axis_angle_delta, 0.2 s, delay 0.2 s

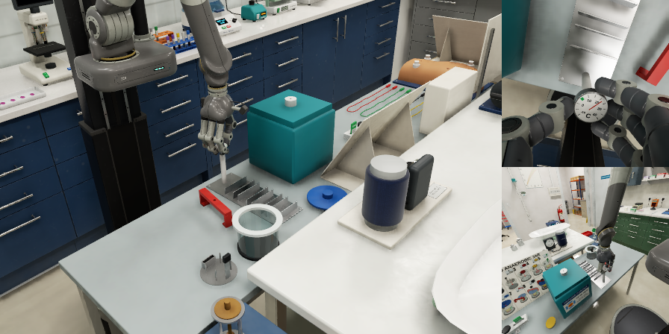R 375 174 152, 1 -2 -100, 34 -94 2, 38, tips 0 -25 175, 30 20 176, 0 36 179, -30 20 176. Camera 1503 -564 868, -68 52 -52, 62 78 -4

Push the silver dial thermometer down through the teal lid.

position: 0.1 0.0 8.0; rotation: 0.76 0.65 -0.01 0.2; gripper: 2.3; thumb: 0.0 0.1 0.0; index: 0.0 0.5 0.2; middle: 0.0 -1.2 -0.2; ring: 0.0 0.6 0.2
